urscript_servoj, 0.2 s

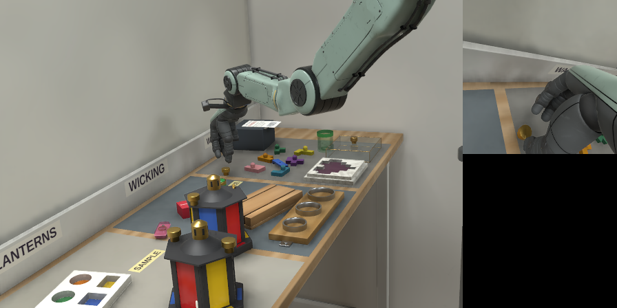R joints 7 43 50 -6 -57 10, 843 -93 64, -1 0 -100, 97 -26 -1, 37, tips 20 28 149, 31 84 150, 8 84 150, -13 49 79. Torso joints 694. Base. Camera -517 787 562, 80 -53 -29, -57 -82 -8
servoj([0.1255, 0.7445, 0.8759, -0.0970, -0.9890, 0.1659])
rq_move(174)
set_thumb([0.020, 0.028, 0.149])
set_index([0.031, 0.084, 0.150])
set_middle([0.008, 0.084, 0.150])
set_ring([-0.013, 0.049, 0.079])
set_torso([0.694])
set_base([0.000, 0.000, 0.0000])

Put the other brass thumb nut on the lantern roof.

servoj([0.1227, 0.7391, 0.8572, -0.1016, -0.9598, 0.1726])
set_thumb([0.019, 0.028, 0.149])
set_base([0.000, 0.000, 0.0002])
